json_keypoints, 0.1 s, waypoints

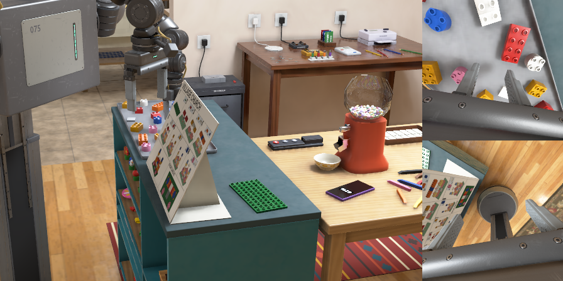R 456 -38 363, 0 0 -100, 0 -100 0, 110. L 90 621 59, 0 0 -100, 100 6 0, 46. Base. Camera 1295 -1184 803, -47 81 -36, 86 51 2
{"right": {"points": [455.7, -37.7, 482.8, 455.7, 27.2, 362.7, 455.6, -102.8, 362.8]}, "left": {"points": [90.0, 621.5, 179.0, 122.3, 623.1, 58.9, 56.8, 619.3, 59.1]}, "base": [0.0, 0.0, 0.000]}

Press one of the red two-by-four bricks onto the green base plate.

{"right": {"points": [455.6, -38.0, 482.7, 455.6, 27.0, 362.7, 455.6, -103.0, 362.7]}, "left": {"points": [91.5, 623.6, 180.5, 123.8, 625.5, 60.4, 58.3, 621.4, 60.6]}, "base": [0.0, 0.0, 0.001]}
